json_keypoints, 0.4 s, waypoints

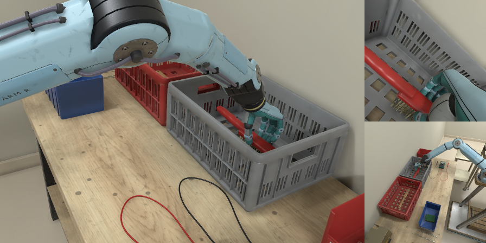R 993 -76 78, 0 0 -100, 99 10 0, 31, tips 15 21 124, 21 68 126, 4 67 125, -13 65 122, -28 63 109. Camera 384 -654 601, 46 72 -51, 86 -51 5
{"arm": {"points": [993.1, -75.5, 198.3, 967.8, -78.4, 78.3, 1018.3, -73.1, 78.3], "thumb": [15.1, 21.4, 124.4], "index": [20.8, 67.6, 125.8], "middle": [3.9, 66.6, 125.1], "ring": [-12.8, 64.7, 121.6], "little": [-27.8, 63.1, 109.4]}}

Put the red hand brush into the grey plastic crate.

{"arm": {"points": [992.8, -75.3, 191.5, 975.2, -77.5, 71.5, 1010.7, -73.8, 71.5], "thumb": [14.1, 32.4, 122.4], "index": [20.7, 60.6, 124.8], "middle": [3.8, 63.5, 125.1], "ring": [-12.8, 62.7, 120.6], "little": [-27.7, 63.9, 109.5]}}
